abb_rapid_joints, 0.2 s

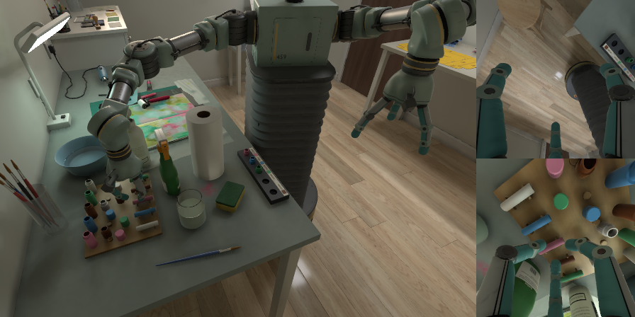R joints 83 57 -98 56 -113 92 -77, 539 -539 60, 0 1 -100, -65 -76 0, 36, tips 0 -26 147, 23 13 146, -22 13 147. L joints 110 21 -103 70 -107 112 -79, 585 131 287, 0 0 -100, 0 -100 0, 142, tips 0 82 147, 71 -41 147, -71 -41 147. Torso joints 326. Base. Camera 1094 -262 648, -76 4 -64, 6 100 0
T_ROB_R: MoveAbsJ [83.3,56.8,-97.5,56.4,-112.7,91.6,-77.3], vmax, fine, tool0;
T_ROB_R: g_MoveTo 36.0;
T_ROB_R: Set_thumb [0.0,-26.0,146.6];
T_ROB_R: Set_index [22.7,12.9,146.5];
T_ROB_R: Set_middle [-22.4,12.9,146.6];
T_ROB_L: MoveAbsJ [110.4,20.8,-102.5,70.2,-107.1,112.0,-78.9], vmax, fine, tool0;
T_ROB_L: g_MoveTo 142.1;
T_ROB_L: Set_thumb [0.0,82.0,146.6];
T_ROB_L: Set_index [71.1,-41.1,146.5];
T_ROB_L: Set_middle [-71.1,-41.0,146.5];
Set_torso [326.0];
Set_base [0.0,0.0,0.0];

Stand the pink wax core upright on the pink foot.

T_ROB_R: MoveAbsJ [82.2,57.2,-97.2,56.9,-112.5,90.5,-76.7], vmax, fine, tool0;
T_ROB_R: g_MoveTo 36.5;
T_ROB_R: Set_thumb [0.0,-26.1,146.6];
T_ROB_R: Set_index [22.7,13.1,146.4];
T_ROB_R: Set_middle [-22.9,13.5,146.5];
Set_base [0.1,0.1,0.0];
